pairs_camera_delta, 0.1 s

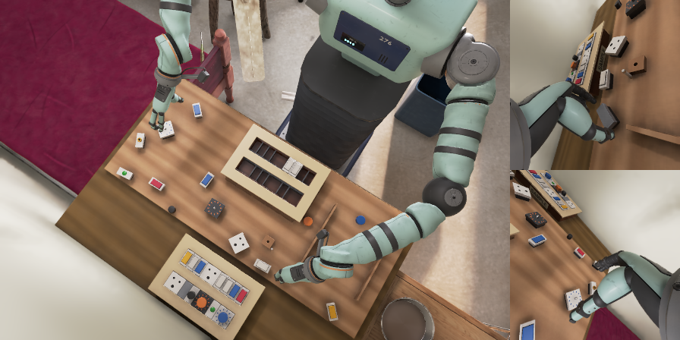R -230 -152 1001, 0 25 97, -55 81 -20, 81, tips 13 -10 103, 18 89 104, 3 90 105. L 96 288 1008, 3 37 93, 97 -25 6, 38, tips 13 -5 104, 13 -74 106, 5 -36 62. Base. Camera 1107, 0 -24 -97

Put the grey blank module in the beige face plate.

R: position x=+0 y=+0 z=+0 thumb thumb_x=+0 thumb_y=+0 thumb_z=+0 index index_x=+0 index_y=+0 index_z=+0 | L: position x=+0 y=+3 z=+9 rotation rx=-0.1 ry=+0.0 rz=+0.0 grip=-5 thumb thumb_x=+0 thumb_y=-5 thumb_z=+0 index index_x=+0 index_y=+3 index_z=+0 middle middle_x=+0 middle_y=-1 middle_z=+0 | base forward=+0 left=+0 turn_left=+0.0
